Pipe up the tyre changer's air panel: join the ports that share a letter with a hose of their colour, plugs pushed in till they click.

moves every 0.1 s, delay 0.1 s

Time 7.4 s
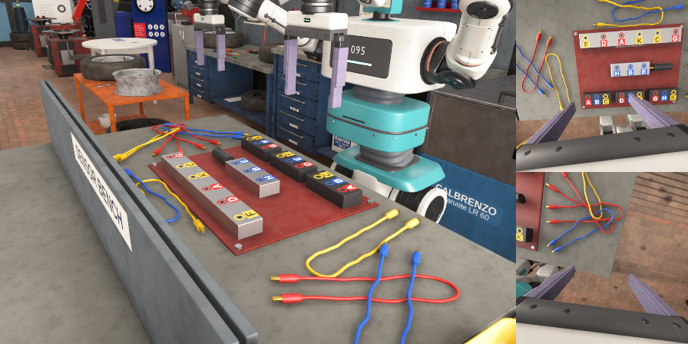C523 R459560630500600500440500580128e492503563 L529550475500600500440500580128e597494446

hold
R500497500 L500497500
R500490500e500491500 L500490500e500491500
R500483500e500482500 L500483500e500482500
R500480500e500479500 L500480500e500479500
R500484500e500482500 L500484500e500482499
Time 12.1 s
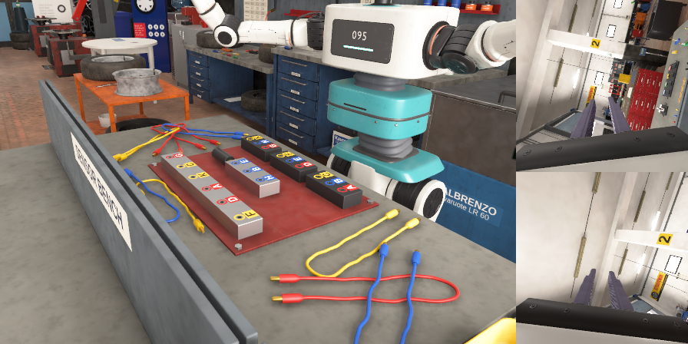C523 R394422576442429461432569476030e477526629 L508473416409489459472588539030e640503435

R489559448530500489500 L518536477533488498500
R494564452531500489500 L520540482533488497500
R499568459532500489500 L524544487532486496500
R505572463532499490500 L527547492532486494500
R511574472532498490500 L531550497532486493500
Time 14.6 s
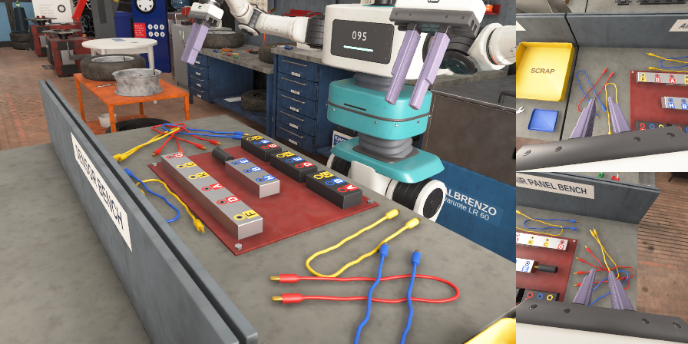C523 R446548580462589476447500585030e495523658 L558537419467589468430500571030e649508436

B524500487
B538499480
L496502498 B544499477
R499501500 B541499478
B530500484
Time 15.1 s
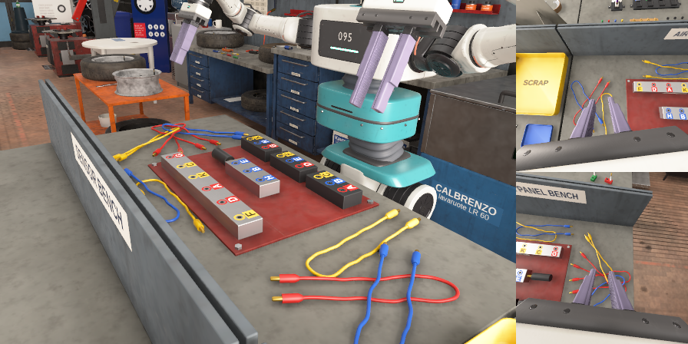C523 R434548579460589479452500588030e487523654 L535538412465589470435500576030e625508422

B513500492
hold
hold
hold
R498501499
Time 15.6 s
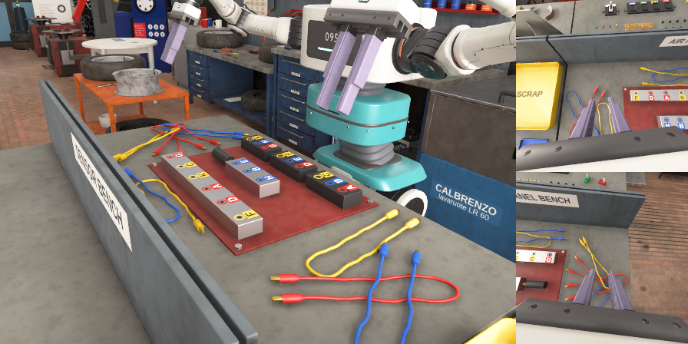C523 R431547580460589479454500589030e486523653 L529537411464589471436500577030e620508420

hold
hold
hold
hold
L513514501506496493493
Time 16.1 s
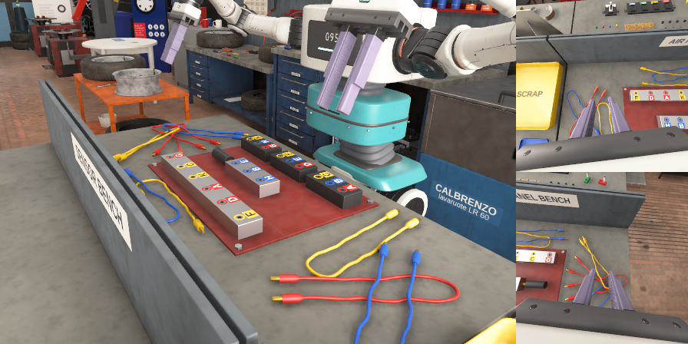C523 R430548580460589479454500589030e485523653 L528537410464589471436500577030e620508420

L526529503513493485500
L528539503517491482500
L525544504519490481500
L523546506520490481500
L521546506520490482500e488505496
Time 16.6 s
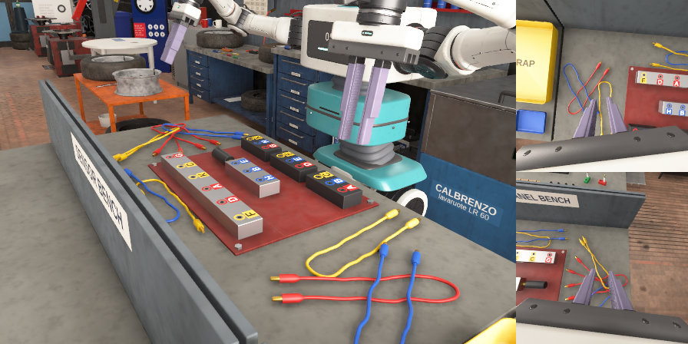C523 R430548580460589479454500589030e485523653 L539553412490599490427499568023e617510418

L519545506520490484500e487506496
L519544507521490485500e486508496
L518544507522490485500
L517543506522490486500
L517541506522490487500
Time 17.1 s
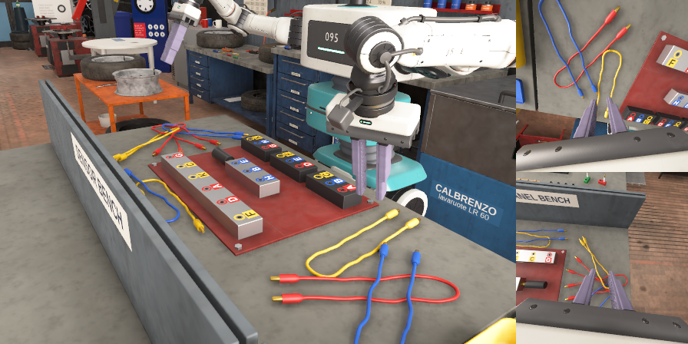C523 R430548580460589479454500589030e485524653 L551580416521591536414500551023e607516415

L517537506521491489500
L516530505518492492500
L514522503514494494500
L510514502509496496500
L506508501505498497500
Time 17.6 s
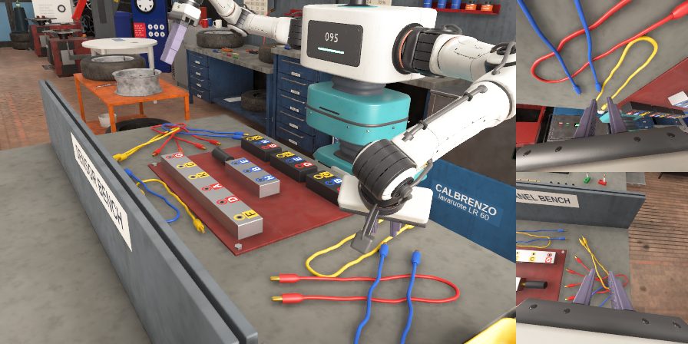C523 R430548580460589479454500589030e485523653 L560597418528568568407500538023e598526414

L504503500502499499500
hold
L500500500500500500500
hold
hold
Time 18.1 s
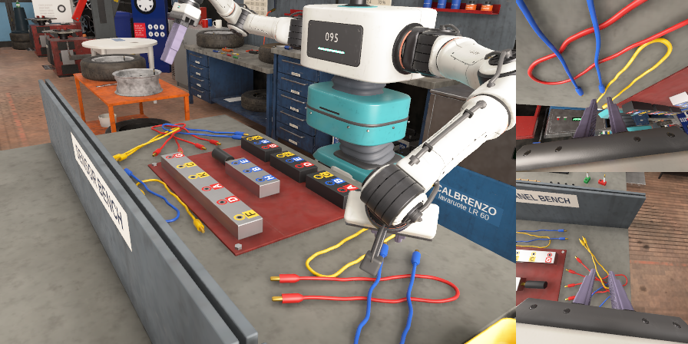C523 R430548580460589479454500589030e485523653 L561598419528565570407500537023e598527414

hold
L500505500
L500511500
L499517499499500500500
L499519499
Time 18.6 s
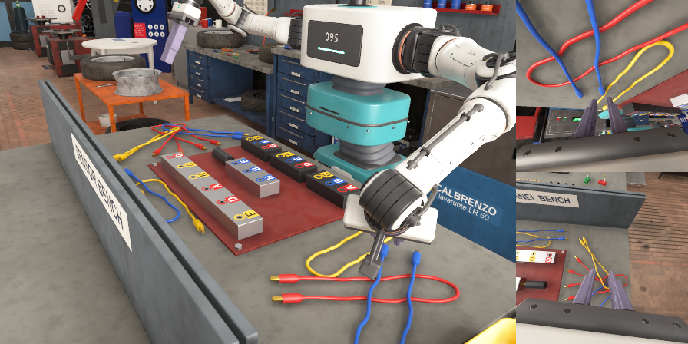C523 R430548580460589479454500589030e485523653 L561601419528566570407500537023e596529414

L500516499
L500511499e496501501
L500506499499500501500
L500506499499499500477
hold
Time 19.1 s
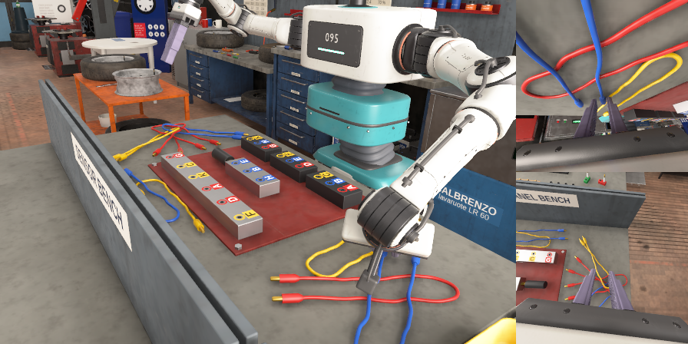C523 R430548580460589479454500589030e485524653 L561606418527566570407499537023e594530415

hold
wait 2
L502506498498500499500
hold
hold
L501487500495501500500
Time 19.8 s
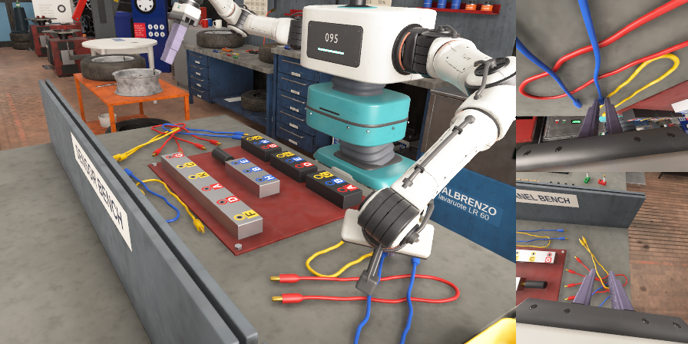C523 R430548580460589479454500589030e485524653 L560606419526565571407498536013e594530415

L498469504491501501500
L490457514487502505500
L483458523484503507500
L477464531481504508500
L473471537481504509500e511483503
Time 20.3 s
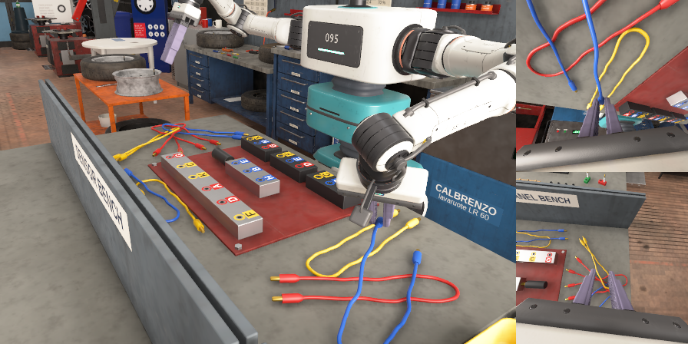C523 R430548580460589479454500589030e485524653 L555589425523582552408500540013e610519415

L470478542481504510500e500480503
L467483545481504510500e489482501
L466488546481504510500e477481501
L466492546481504510500e465474504
L465495546481504511500
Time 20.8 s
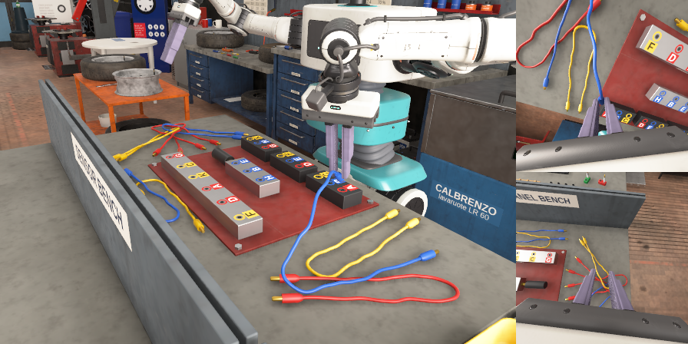C523 R430548580460589480454500589030e485523653 L537579449509598515412501547013e601507417

L464496546482504511500
L463499546482504512500
L462502546482504512500e429468535
L461504546482505512500e425470548
L460507545482505512500e426478559
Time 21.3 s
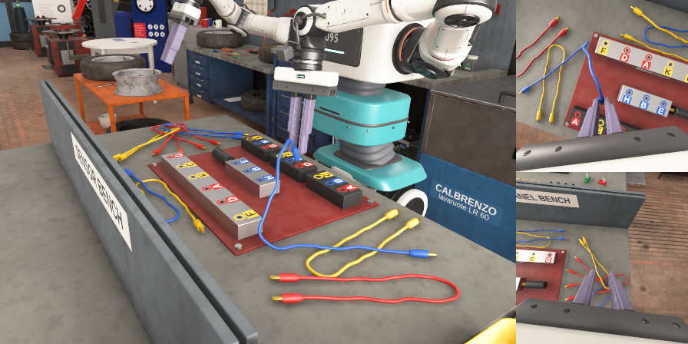C523 R430548580460589480454500589030e485523653 L518577473487597479415501553013e565490433

L459512543482504513500
L459516540482504513500
L466520530486504511500
L474522517491503508500
L485518506496502505500
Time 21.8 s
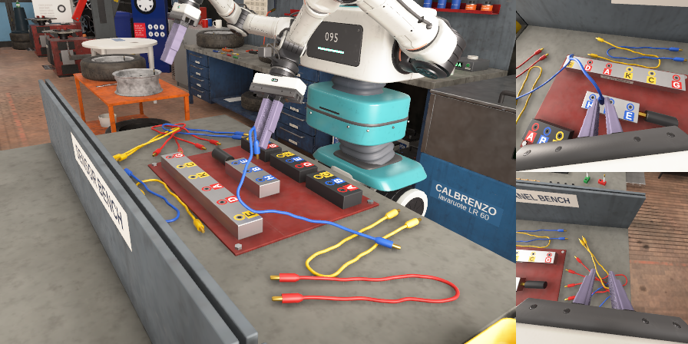C523 R430548580460589480454500589030e485523653 L499584492467582454419500558013e539489462

L493513500
L498507498
hold
hold
L500500500
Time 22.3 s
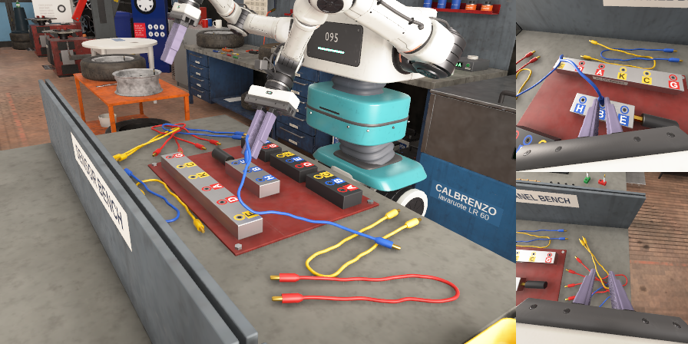C523 R430548580460589479454500589030e485523653 L495590493463579452420499560013e535493466

hold
L500502500499500501500
L500503500
L500506500499499501500e497501507
L500508501
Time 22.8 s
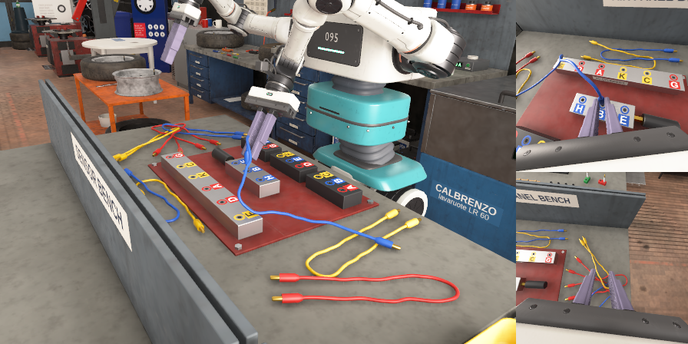C523 R430548580460589480454500589030e485523653 L495591493462578450419498559013e534494468

L500510501500500500500
L501512500
L501514500501501499500
L502516501502501497500
L503518501503500496500
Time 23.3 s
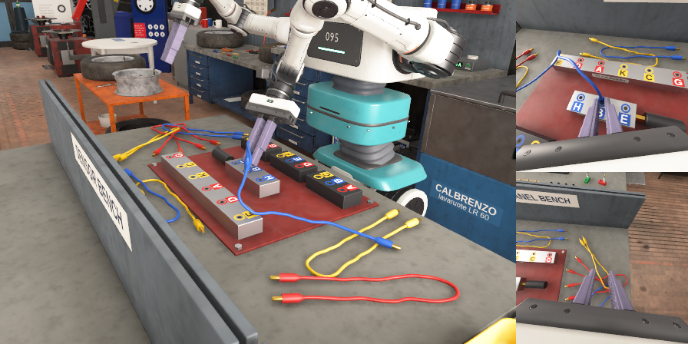C523 R430547580460589479454500589030e486523653 L495595493461577450420498559013e532496469

L504520501504500496500
L505517502504501496500
L504516502
L503508501503500497500
L501500500502500499500
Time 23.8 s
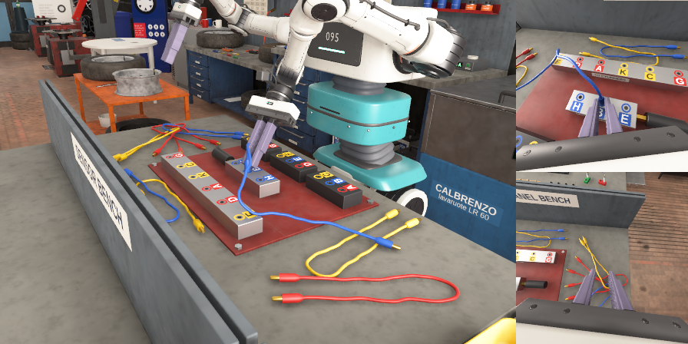C523 R430548580460589479454500589030e486524653 L495596493461577450420498559013e532497469

L500497500
L500497500501500500500
hold
hold
L500497500499500500512
hold
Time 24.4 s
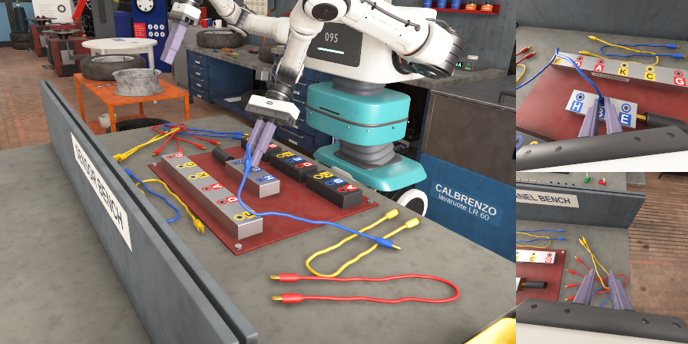C523 R430548580460589479454500589030e485523653 L495596493462579451420498560013e532497468

hold
hold
L502499501
L503496503
L504490506500500500491e503491504
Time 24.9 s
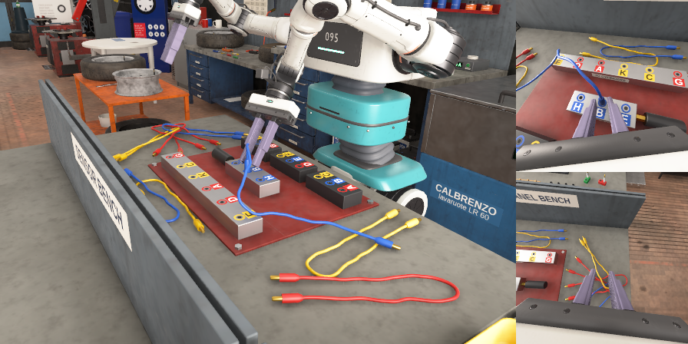C523 R430548580460589479454500589030e485523653 L495594493462578451420498560025e533496468

L508479510
L512469514500501498500
L519460513505507494500
L526454509510513489500
L532455499512517487500
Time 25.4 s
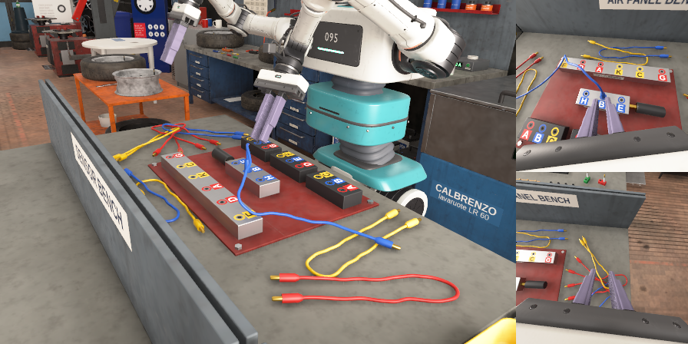C523 R430548580460589479454500589030e485524653 L502579499463583458424500565016e538488466

L536459487512518485500
L539467474512518484500
L540475464511518483500
L540484457510518482500
L539491453509518482500e559531461
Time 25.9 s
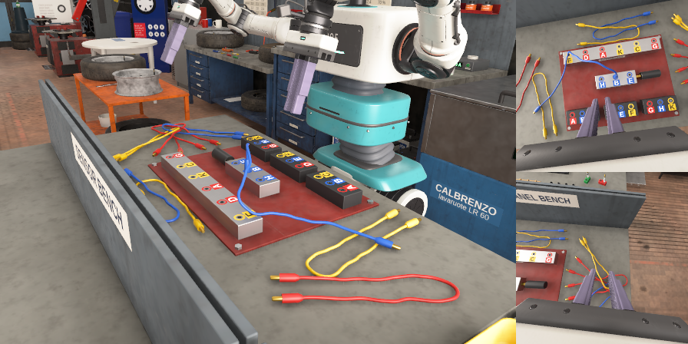C523 R430548580460589479454500589030e486524653 L522560487479597488451500587016e568489432

L538497450507518481500e551530472
L537502448506518481500e539528483
L535508447504518480500e529525488
L535513446503519480500e521522492
L534519446501519479500e515514495
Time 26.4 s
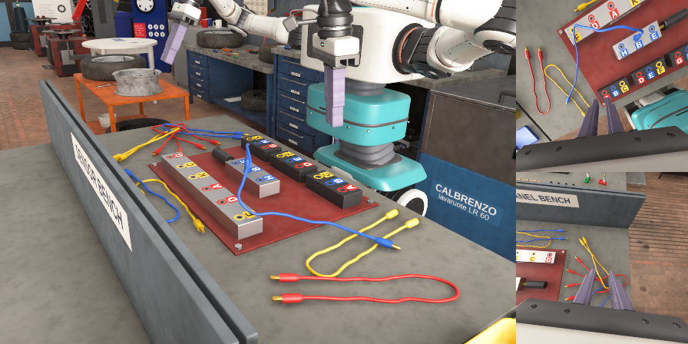C523 R430548580460589479454500589030e485524653 L544561457516599502487500599016e596507417

L532524447500518479500e510502499
L529530450498518480500e502493502
L526537453497518480500e494493502
L522543460496518481500e483502500
L518546467495518482500e475511499
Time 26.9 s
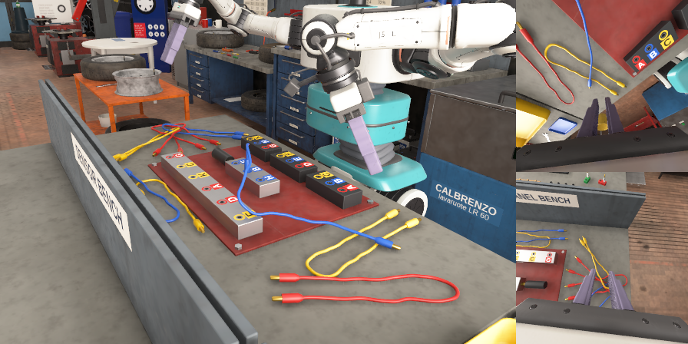C523 R430548580460589479454500589030e485524653 L559578432549586490521500598016e596507417

L513543477495516485500
L509536485495512488500
L504524492497507493500
L501513497
hold
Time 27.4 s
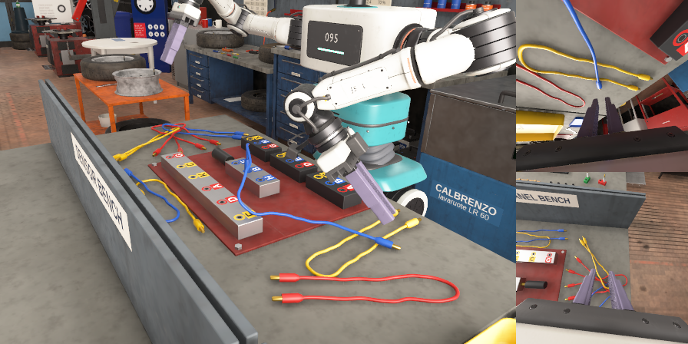C523 R430548580460589480454500589030e485524653 L563594425562575475538499592016e586513417

L501501500
hold
hold
L500505500
L499510500500501500500
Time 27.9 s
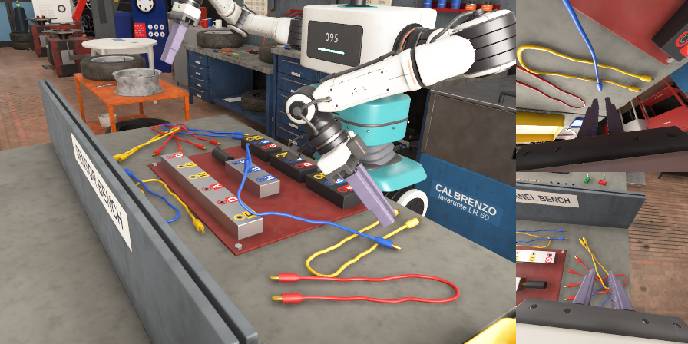C523 R430548580460589479454500589030e485524653 L563595425561575475538500592016e585514417

L499516500
L499520500
L499521500
L499520500
L499514499499501500500e493504501
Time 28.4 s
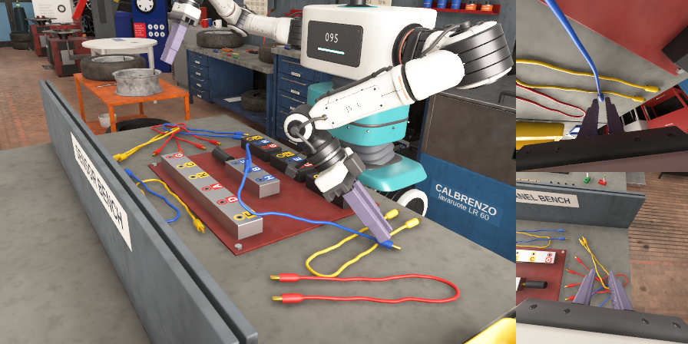C523 R430548580460589479454500589030e485524653 L562605425561575474539500592016e582519417

L500509500e495500501
L500506500500500501484
hold
hold
hold
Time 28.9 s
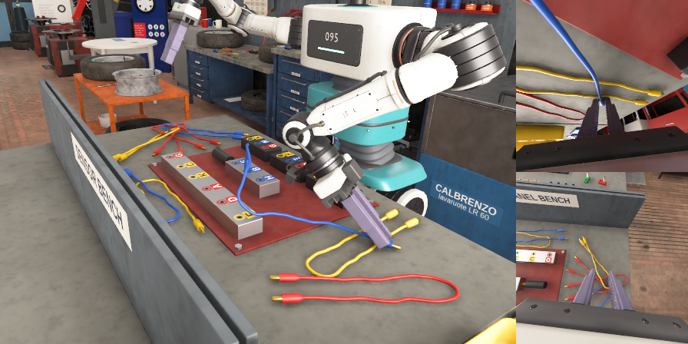C523 R430548580460589479454500589030e486523653 L562606425562574474540499592014e580518417

hold
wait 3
L498490499501502504500
L497474501503504508500
L496465504506507513500
L494465508509511517500
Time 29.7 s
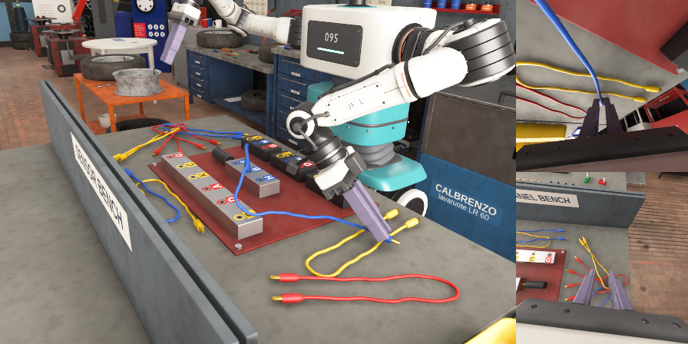C523 R430548580460589480454500589030e485524653 L561599425554580474544500590014e591514416

L492467513512513519500
L490469517513513519500
L489472522514513519500
L488476528515513518500
L488481533516513517500
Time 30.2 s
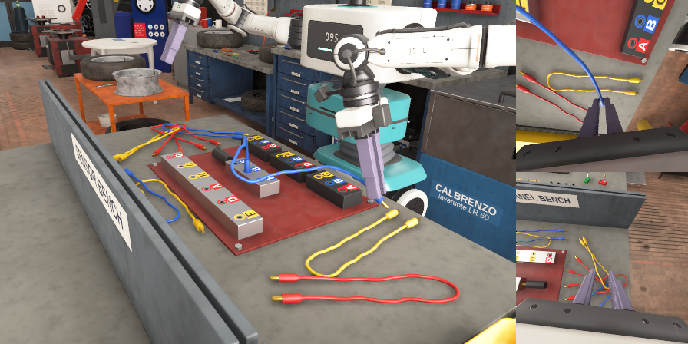C523 R430548580460589479454500589030e485523653 L557583433519597484562501578014e614514417

L487487537517513516500
L486494540518513515500
L486500542519513515500
L487505541520513514500
L488510540521513513500
